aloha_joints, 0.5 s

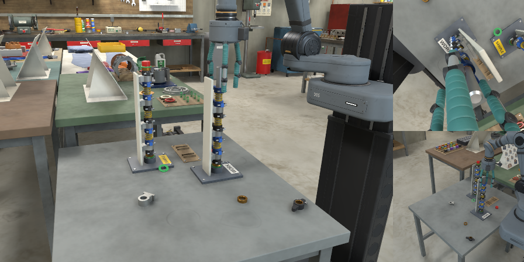R joints 57 -52 9 114 -19 68 -112, 437 -162 308, 0 0 -100, 100 -4 0, 76. Torso joints 764. Base. Camera 1031 709 529, -47 -82 -34, -87 49 1
[1.000, -0.901, 0.156, 1.982, -0.326, 1.182, -1.952, 0.60, 0.764, 0.000, 0.000, 0.000]

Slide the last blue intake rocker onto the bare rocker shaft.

[1.004, -0.904, 0.162, 1.977, -0.333, 1.187, -2.008, 0.75, 0.764, 0.000, 0.000, 0.000]
